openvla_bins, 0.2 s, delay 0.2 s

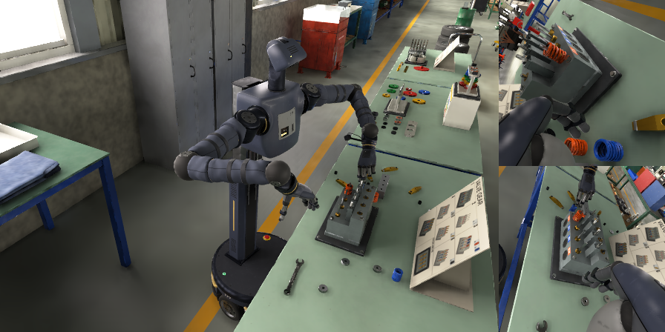R 150 147 1167, -2 85 53, 79 -31 53, 96, tips 15 -12 123, 21 106 124, 4 106 125, -13 107 122, -28 104 102. L 532 58 1644, 19 89 42, 45 -46 76, 40, tips 15 -19 125, 24 -74 125, 6 -75 125, -10 -40 66, -21 -39 59. Base. Camera 1823, 3 -85 -53

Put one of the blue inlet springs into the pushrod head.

128 128 128 128 128 128 255 128 128 128 128 128 128 128 128 128 128 128 128 128 128 128 128 138 134 128 128 128 107 128 128 128 128 128 128 128 128 128 128 128 128 128 128 128 128 128 128
